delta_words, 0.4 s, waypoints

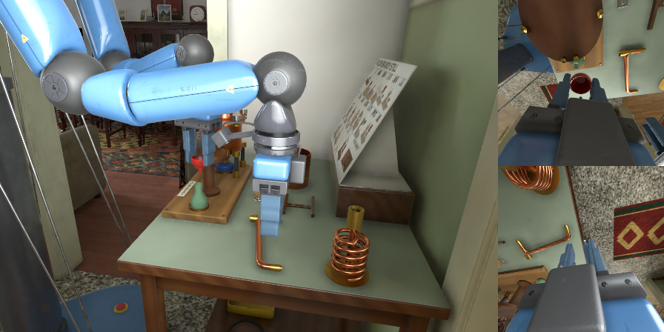R 42 271 463, 0 100 0, -20 0 -98, 28. L -106 247 702, 1 100 -1, 86 -1 -51, 39. Base. Camera 1176, 1 35 94, 100 -2 0

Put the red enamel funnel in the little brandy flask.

R away 1 ccw 1 L left 9 down 18 away 11 ccw 5 close 4 B500500500
